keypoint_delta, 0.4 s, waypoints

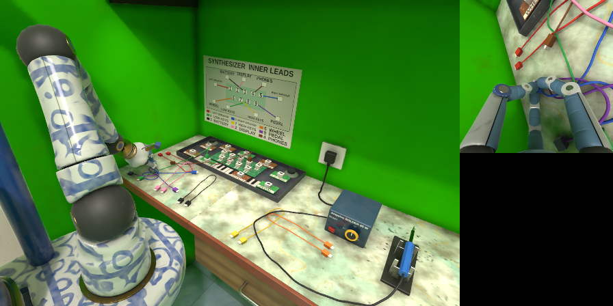R -301 522 890, 21 66 72, -19 75 -64, 4, tips 0 -5 142, 12 2 145, -12 3 145. Base. Camera 1427, 1 47 88, 100 -3 0

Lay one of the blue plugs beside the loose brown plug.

R503510499491496507491503501t500499500i501501500m499501500 B500500500
